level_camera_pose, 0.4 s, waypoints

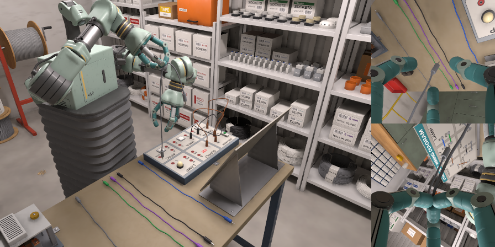R -69 295 897, 76 65 -8, -1 13 99, 0, tips 0 -9 134, 6 4 134, -6 4 134. L -89 567 952, -30 90 -32, 61 44 66, 50, tips 0 33 147, 28 -16 147, -28 -16 147. Base. Camera 841, -1 50 86, 100 1 0
R483574474576565492499513599000t500500500i500500500m500500500 L478642488470590468561544566050t500500500i500500500m500500500 B500500500

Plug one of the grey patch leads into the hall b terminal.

R476574482577564494502507600000t500508495i491494493m510493492 L478642488470590468561544566049
